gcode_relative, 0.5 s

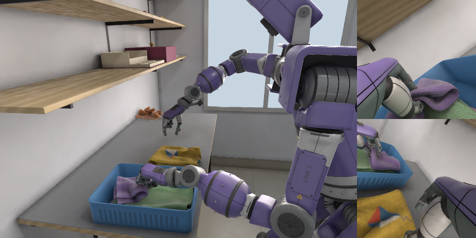R 529 -245 158, 11 10 -99, 75 64 14, 28, tips 15 17 124, 15 76 125, 6 44 74, -10 40 66. L 564 76 81, 62 -10 -78, -77 13 -62, 0, tips 14 -37 123, 17 -56 125, 6 -45 63, -10 -43 56. Base. Camera 270 745 569, 21 -93 -32, -98 -21 -3

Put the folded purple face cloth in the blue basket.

T1 G91 G1 X0.0 Y0.0 Z0.0 A0.0 B0.0 C0.0 S27.6
T2 G91 G1 X-2.6 Y-0.2 Z1.7 A-0.4 B-0.2 C0.0 S0.0
T2 M100 (thumb) -2.3 22.1 7.6
T2 M100 (index) -3.8 -23.6 9.0
T2 M100 (middle) 0.0 0.8 7.9
T2 M100 (ring) 0.0 2.0 6.5
